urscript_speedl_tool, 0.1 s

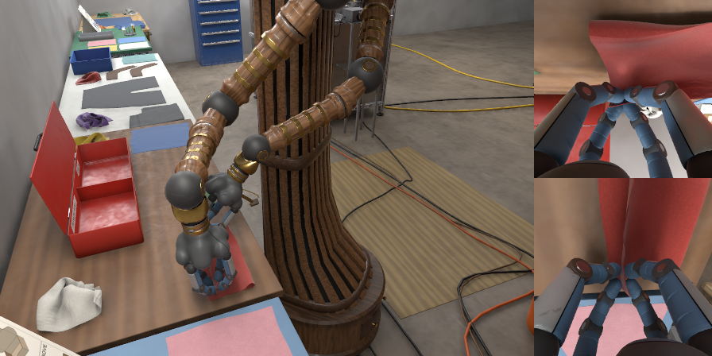R -153 715 709, 11 99 4, 92 -9 -39, 14, tips 0 -17 178, 16 -1 177, 0 16 178, -16 1 178. L -225 696 922, -64 73 -25, 74 48 -47, 7, tips 0 15 176, 11 1 175, -1 -12 175, -12 0 175. Base. Camera 1599, -2 51 86, 100 3 0

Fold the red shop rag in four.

speedl(in_tool([-0.006, -0.004, 0.002, 0.00, 0.00, 0.00]), a=5) # right
rq_move(220) # right
set_thumb([0.000, -0.018, -0.001]) # right
set_index([0.021, 0.007, 0.009]) # right
set_middle([0.002, 0.016, 0.005]) # right
set_ring([-0.019, -0.006, 0.005]) # right
speedl(in_tool([-0.009, -0.004, -0.001, 0.00, 0.00, 0.00]), a=5) # left
rq_move(224) # left
set_thumb([0.000, 0.026, 0.007]) # left
set_index([0.035, -0.001, 0.013]) # left
set_middle([0.001, -0.035, 0.013]) # left
set_ring([-0.035, 0.005, 0.012]) # left
set_base([0.000, 0.000, 0.00])
